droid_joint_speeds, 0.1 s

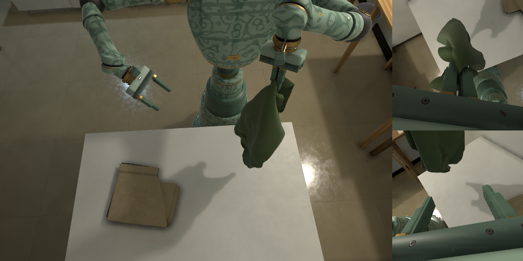R joints 30 87 -36 114 144 -51 -48, 418 -296 431, 37 75 -55, 90 -44 1, 81. L joints 100 19 -65 90 133 -140 85, 496 73 594, 33 -3 -94, -57 -80 -17, 5. Torso joints 480. Base. Camera 965 -146 1246, -45 -3 -89, 2 100 -4

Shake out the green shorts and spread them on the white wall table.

[-0.07, -0.08, -0.04, 0.01, -0.03, 0.11, -0.18, 0.26, -0.06, 0.04, 0.02, 0.06, -0.06, 0.05, -0.74, 1.00, 0.015, 0.000, 0.000, 0.00]
